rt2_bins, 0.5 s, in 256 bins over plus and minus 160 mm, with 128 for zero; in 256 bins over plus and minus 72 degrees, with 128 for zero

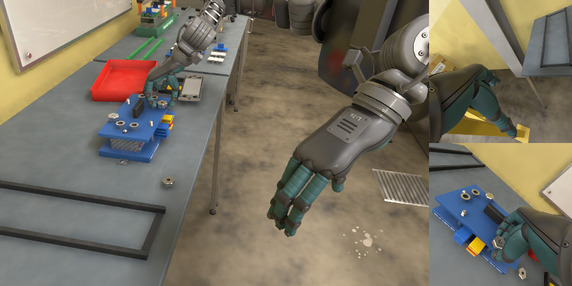R 445 -366 88, -1 1 -100, 86 -50 -2, 34, tips 15 23 124, 24 72 126, 6 71 125, -10 40 66. L 496 235 229, 0 0 -100, -100 0 0, 96, tips 15 12 123, 21 -106 124, 4 -106 125, -12 -107 122. Base. Camera 792 433 533, -46 -69 -56, -85 53 5

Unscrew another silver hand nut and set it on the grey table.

0 128 128 129 126 127 50 198 129 130 128 128 120 128 128 122 128 128 128 128 128 128 128 128 128 128 0 128 128 128 128 128 128 128 128 128 128 128 128 128 128 128
